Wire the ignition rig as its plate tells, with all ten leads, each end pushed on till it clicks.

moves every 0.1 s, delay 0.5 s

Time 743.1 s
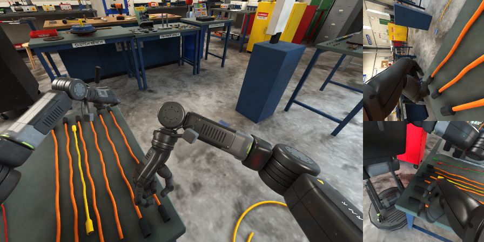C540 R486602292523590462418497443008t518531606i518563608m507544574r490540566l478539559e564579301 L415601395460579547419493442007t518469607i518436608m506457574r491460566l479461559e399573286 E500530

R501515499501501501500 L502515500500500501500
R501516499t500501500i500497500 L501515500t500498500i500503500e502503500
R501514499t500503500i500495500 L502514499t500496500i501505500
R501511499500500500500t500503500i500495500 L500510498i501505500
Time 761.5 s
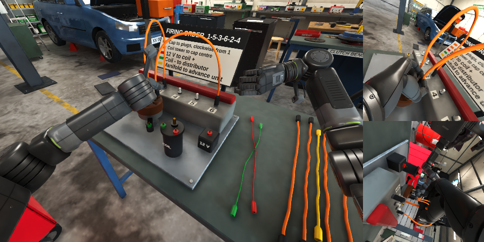C540 R545560369422533554443500418008t518531607i518564608m506544574r490540566l479540559e595569295 L478567383548551571582502443000t518464605i519446607m506454562r490457556l478458551e413572295 E500530

R500495494500503499500 L498511500499500500500t501487493i502511493m500501505r500502503e498501499
R501492489499506498500 L499507499t499501500i499496500m500502509r500501505l501503505
R501489484498508498500 L499504499t499506502i498491501m500500508r500502506l501503508
R502486479497509497500 L499501499500500500500t499508503i498490502m500500506r500501504
R502485477497510497500 L498498498t499505502m500501503
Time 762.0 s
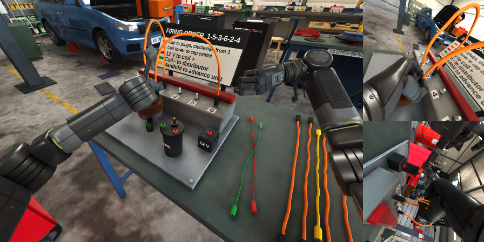C540 R545559369423533554443500418008t518531607i518564608m506544574r490540566l479540559e595569295 L478567383548551571582502443000t518463605i519446607m506455562r490457556l478458551e413572296 E500530

R502484476497511497500e524502480 L494494495i499492502m500500502r500500503
R501485476497511497500e524499480 L489489490499500499500i499493501m500500502
R501485476497511497500 L483480481498501500500i499494501
R501486476497511497500 L479473472497503500500i499498501r500500502
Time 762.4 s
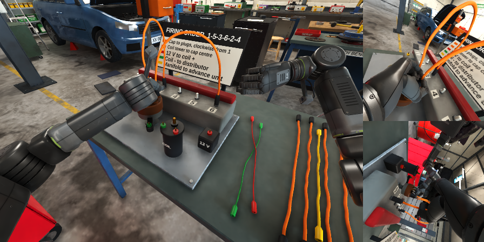C540 R546556363430537561434500425008t517531607i518563608m506544574r490540566l479540559e602573288 L478567382548551571582503442004t518468606i518441606m506456571r490459562l478461558e413571295 E500530

R502486476497511497500 L475474466497508501500i500503500e467487483
R502486476497511498500 L472482463496514502500e457490474
R502486477497511498500 L470494463496522503500e449496463
R502487478496511498500 L471505463495529504500i500502499
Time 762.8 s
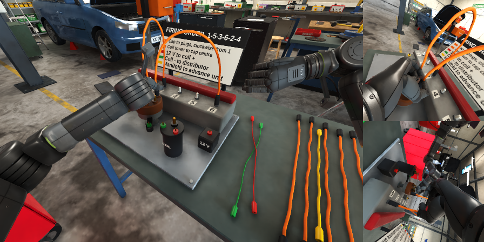C540 R548550354442542570423500436008t517531607i518563608m506544574r490540566l479540559e612573280 L475563378549552570582502442010t517469607i517433608m506456574r490459565l478461559e410570293 E500530

R502486479496511498500 L472511464496533505500
R502486478496511498500 L472512463497536505500
R502486477496511499500 L472512463498536505500
R503486477496510499500 L473511463499535505500
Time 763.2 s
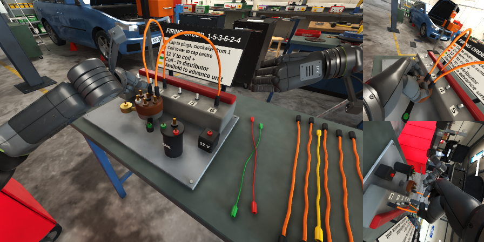C540 R550545345455547576414500449008t517531607i518563608m506544574r490540566l479540559e620571274 L465556363559557557569501428009t517470607i517436608m506456574r490459566l478461559e393566284 E500530

R504486478496510498500 L473511464499535506500
R504487479496511498500 L474512465500535506500
R502488481497510499500 L477511468500532505500
R502490484497508499500 L480509472500528504500
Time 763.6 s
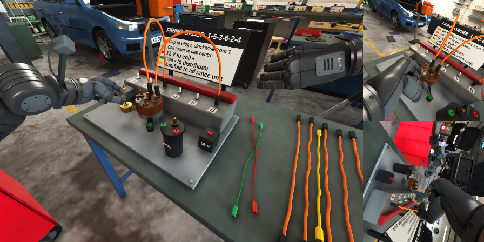C540 R552540336469553579407500464008t517531607i518563608m506544574r490540566l479540559e625565269 L455561347574564522528500404008t517469607i518437608m506456574r490459566l478461559e376566263 E500530

R502493489498505499500 L486506480501520503500
R501496493499503500500 L492504488501512502500
L497501494500506501500
R501498498
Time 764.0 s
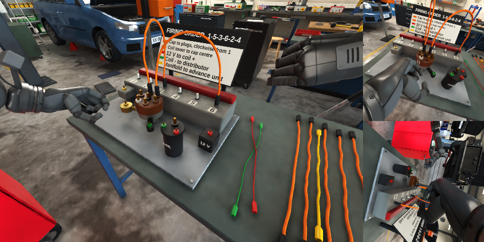C540 R554535328482557580402500478008t517531607i518563608m506544574r490540566l479540559e628560265 L445566332570570488482501402008t517469607i518437608m506456574r490459566l478461559e370565251 E500530

hold
hold
hold
hold
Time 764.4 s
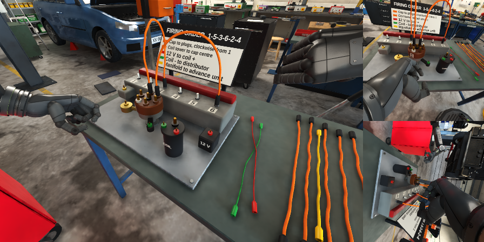C540 R554533325487559580401500483008t517531607i518563608m506544574r490540566l479540559e628558265 L440568325564572474462501407008t517469607i518437608m506456574r490459566l478461559e370566250 E500530

hold
L500500499
R501500499
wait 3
B499498500
B495491500
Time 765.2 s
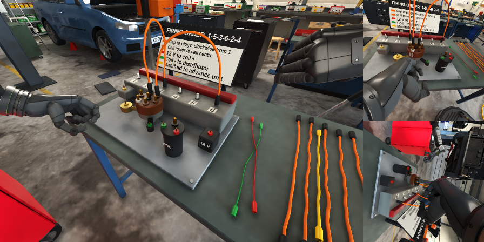C540 R554533325486559580401500483008t517531607i518563608m506544574r490540566l479540559e628558265 L440568325564572474462500407008t517469607i518437608m506456574r490459566l478461559e370566251 E500530

L501499499 B489481499
R504499497500500500500 B483471499
B478462498
B474454498
B471448498
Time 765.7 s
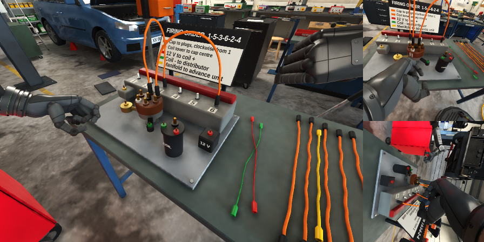C540 R554533325487559580401500483008t517531607i518563608m506544574r490540566l479540559e630558264 L441569325564572474462500407008t517469607i518437608m506456574r490459566l478461559e371566250 E500530

B468444498
B467442498
B466440498
B466440498
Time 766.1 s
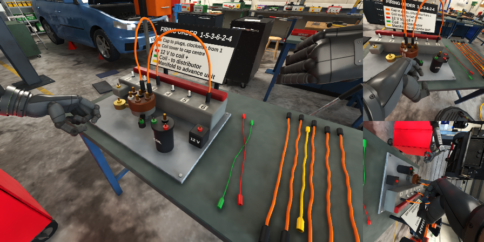C540 R555533325487559580401501483008t517531607i518563608m506544574r490540566l479540559e632558262 L441568325564572474462500407008t517469607i518437608m506456574r490459566l478461559e373566249 E500530

B467442497
B470447498
B474453498
B477461499
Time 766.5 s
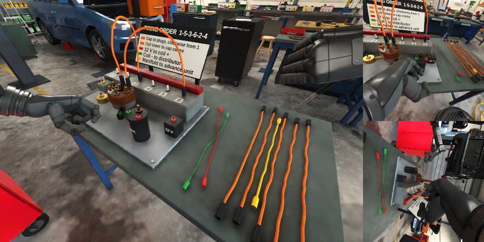C540 R554533325487559580401501483008t517531607i518563608m506544574r490540566l479540559e631558263 L441569325564572474462500408008t517469607i518437608m506456574r490459566l478461559e373566249 E500530

B482470499
B488479499
B494488500
hold
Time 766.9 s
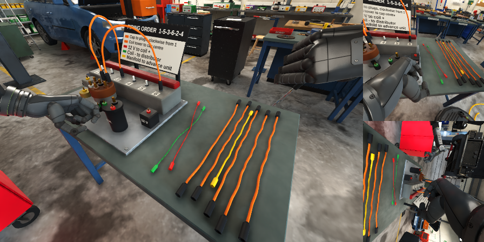C540 R554533325486559580401500483008t517531607i518563608m506544574r490540566l479540559e630558264 L440568326564572474462500407008t517469607i518437608m506456574r490459566l478461559e372566250 E500530

R501499499
hold
hold
hold
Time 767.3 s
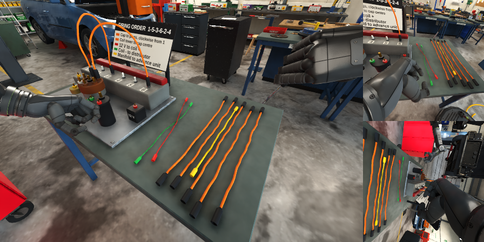C540 R554533325487559580401501483008t517531607i518563608m506544574r490540566l479540559e629558264 L441569325564572474462500407008t517469607i518437608m506456574r490459566l478461559e371566249 E500530

hold
hold
hold
R503503504500502500500 L507500497500504501500
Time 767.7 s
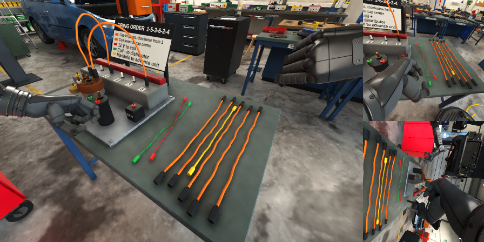C540 R554533325487559580401501483008t517531607i518563608m506544574r490540566l479540559e629558264 L441569325564572474462500407008t517469607i518437608m506456574r490459566l478461559e371566250 E500530

R507508510499504500500 L516502495501508501500
R512516521497507500500 L530504492502515502500
R517523530496509501500 L541506489503522503500
R520529537496512501500 L551508486503528504500
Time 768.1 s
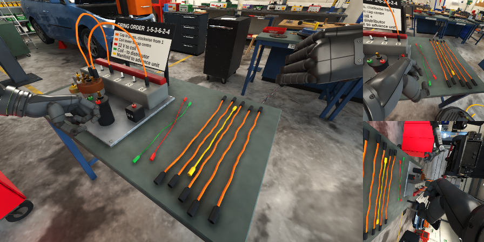C540 R555533324487559580401501483008t517531607i518563608m506544574r490540566l479540559e629558264 L441569325564572474462500407008t517469607i518437608m506456574r490459566l478461559e370566250 E500530

R523532541495514500500 L558509483504531504500
R523533544495515500500 L563510481505533504500e542509550
R523534544495515501500 L562510482505534504500e547506549
R523534544495515501500 L563510481505534503500e554504548
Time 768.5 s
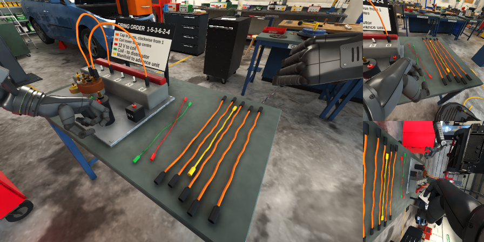C540 R559539333493562578400500492008t517531607i518563608m506544574r490540566l479540559e629560264 L451571322556575463444501417008t517469607i518437608m506456574r490459566l478461559e375569259 E500530

R524535544495515501500 L563510481505534502500e559504544
R524533545496515501500 L563510480506534501500e564501539
R524534545496515502500 L563510480506534500500
R523533545496515502500 L563510480507533500500
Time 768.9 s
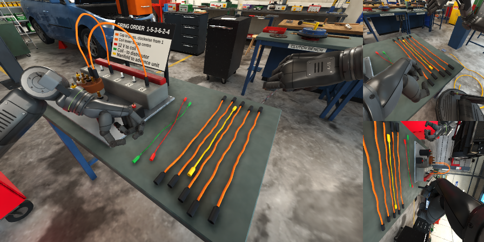C540 R568553350508568573401499512008t517531607i518563608m506544574r490540566l479540559e627564266 L474575314530580448413501451008t517469607i518437608m506456574r490459566l478461559e391573279 E500530

R523534545495515502500 L562510480506533499500e572489521
R522534542496513503500 L558511480506531499500e567483515
R521534539498512504500 L553513480505529498500e565486508
R518534532500509505500 L540517481505523499500e550493502
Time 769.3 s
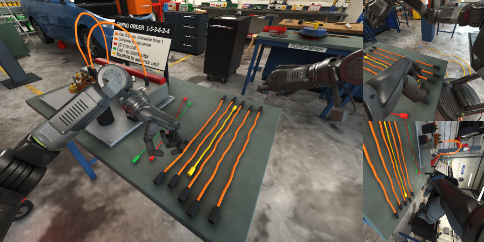C540 R578567369521573565405499532008t517531607i518563608m506544574r490540566l479540559e622568271 L498580307502584446400501497008t517469607i518437608m506456574r490459566l478461559e416574295 E500530

R514532524503506506500 L525521483504516499500e529495500
R510532517505503507500 L509527485503509500500e509503499
R508529512506501507500 L498529487e496512498
R506522509505500506500 L494526488501500501500
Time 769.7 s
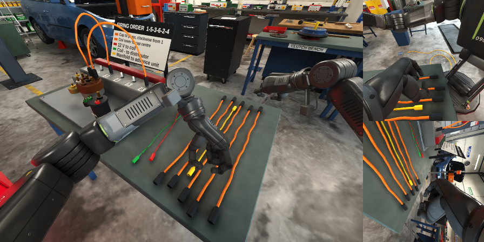C540 R587583386530578555413498550008t517531607i518563608m506544574r490540566l479540559e613571280 L521585300481588457409500542008t517469607i518437608m506456574r490459566l478461559e444569302 E500530

R504516505503500504500 L494521490
R502509502502500502500 L496513493
L498507497
hold
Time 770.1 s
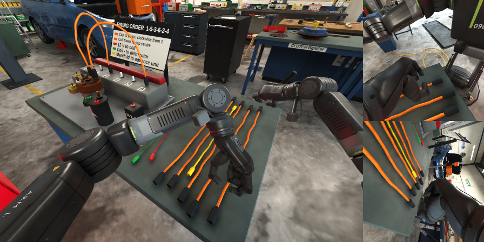C540 R592596395525578557417488554008t517531607i518563608m506544574r490540566l479540559e610577281 L527595294474590464417498556008t517469607i518437608m506456574r490459566l478461559e450570301 E500530

hold
hold
hold
hold
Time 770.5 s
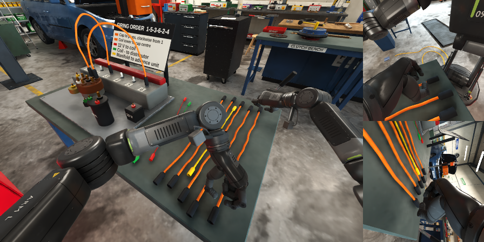C540 R593601397522578559417483553008t517531607i518563608m506544574r490540566l479540559e609580281 L525602292474590465417497555008t517469607i518437608m506456574r490459566l478461559e448574300 E500530

hold
R499498499
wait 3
R499504499501500502500 L499504499501500501500
R499509500502500503500 L499510499
R499514501502499503500 L499515499
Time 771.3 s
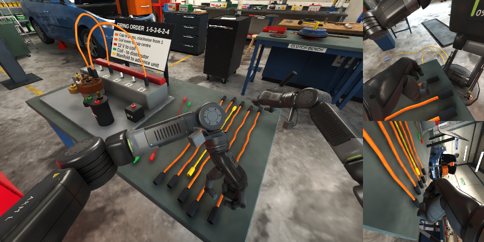C540 R593601397522578559417483553008t517531607i518563608m506544574r490540566l479540559e609580281 L525602292474590465417497555008t517469607i518437608m506456574r490459566l478461559e448574301 E500530

R499515500t500502500i500497500 L500516499t500498499i500503500
R499514499t500505500i500495500 L500515499t500496499i500505500
R500512498 L500512499t500496500
R500506499i501495500 L500506499i500505500
R500503499i501495500 L500502499t500498500i500505500
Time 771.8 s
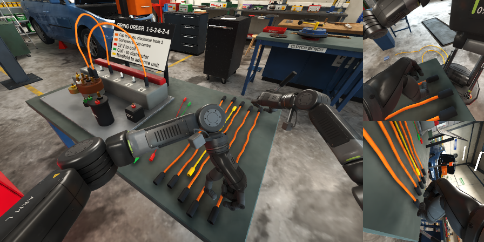C540 R592603397520577560418480553008t517531607i518563608m506544574r490540566l479540559e608582281 L525605292473590465417496555008t517469607i518437608m506456574r490459566l478461559e448576300 E500530

R500502499t500498500i500499500 Lt500498500i500505500
Rt502508495i502490494m500500499r500500499l500500499 Lt501498500i501505500
Rt503519488i504481486m500500497r500500497l500500497 Lt501497500i501505500
Rt505525483i506476481 Lt500496500i501505499
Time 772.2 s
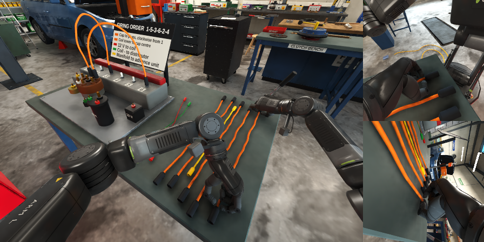C540 R592609398519577561417479552001t517535607i518559608m506544574r490540566l479540559e607584280 L525611292473590465417496555002t517466606i518441608m507456574r490459566l478461559e448578299 E500530

Ri505478483m500500497r500500497 Lt501495497i501506497m500500499r500500499
Rm500500497r500500497l501501498 Lt502484490i503516489m500500497r500500497l501499498
Rt504524484i505477483m500500497l501501498 Lt504475482i505523481
Rm500500497r500500497l501501498 Lt504473480i506525479m500500497r500500497l501500497
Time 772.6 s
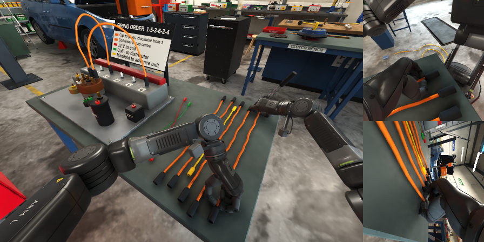C540 R592610398519577561417479552000t517536605i519555607m506544574r490540566l479540559e607584280 L525611292473590465417496555000t517465607i519445609m507456574r490459566l478461559e448578299 E500530

Rm500500497r500501497l500500498 Lt503478484i505521483m500500497r500500497l501500498
R500499499500500501500t504524483i505476481m500500497l500500498 L500499499t503482488i504518487m500500497l500500498
R500497499498500501500m500500497r500501497l500500498 L500496499502500499500t502486492i503514491m500500497r500500497l500500498
R499493498496499502500m500500497l500501498 L500492498505500497500t502488493i503513492m500500497l500500498
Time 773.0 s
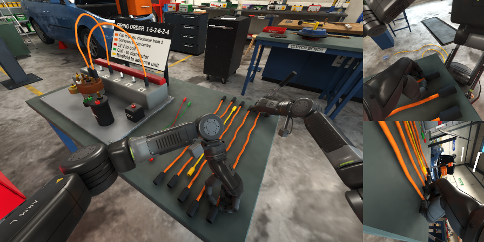C540 R592610398519577561417479552000t517538604i519555607m506544569r490540562l479540555e607584280 L525611292473590465417496555000t518463606i519447608m507456573r490459565l479461558e448578299 E500530

R498486497492498504500t504522486i505478484r500501498 L499486497509500494500m500500497r500500497l500499498
R496481493486498506500t503518489i504482488m500501497r500501498l500501498 L498481496513500491500m500500497r500499497l500499498
R492477489479497506500t502514492i503485491 L497478495518500487500m500500497l500499498e475488502
R488476483474497506500t502513493i503486492r500501499l500501499 L496476494521500484500r500499498l500499498
